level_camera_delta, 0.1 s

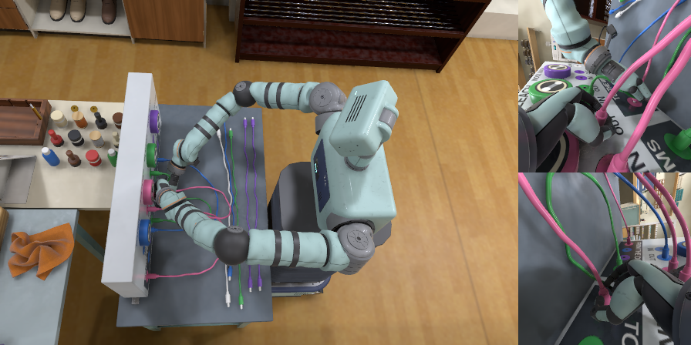R -194 1335 532, -58 82 -2, 4 0 -100, 11, tips 14 23 91, 14 55 92, 5 37 59. L -207 1228 482, -57 82 -2, 4 0 -100, 0, tips 17 -34 91, 16 -41 91, 5 -38 52. Base. Camera 1382, 11 90 43, 99 -12 0

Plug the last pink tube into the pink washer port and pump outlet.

R507500501500500500502t500499500i500502500m500500503 L499500500500500500500t499489493i502509493m500500501 B500500500
